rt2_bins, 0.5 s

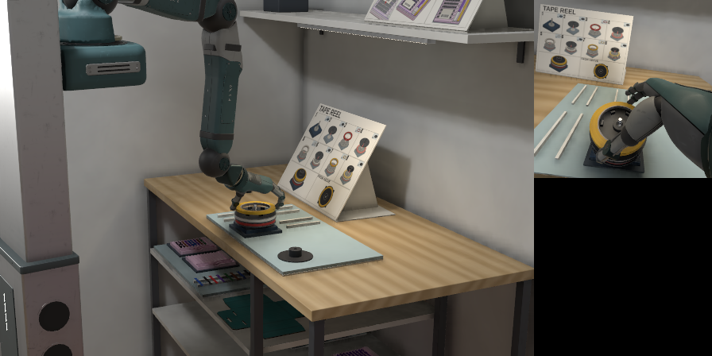R 546 141 82, 29 51 -81, 92 -39 8, 96, tips 16 -17 121, 21 114 120, 3 98 125. Camera -561 -1610 675, 53 81 -24, 84 -54 0

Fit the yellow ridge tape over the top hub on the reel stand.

0 128 128 122 128 128 128 7 128 128 128 128 128 128 128 128 128
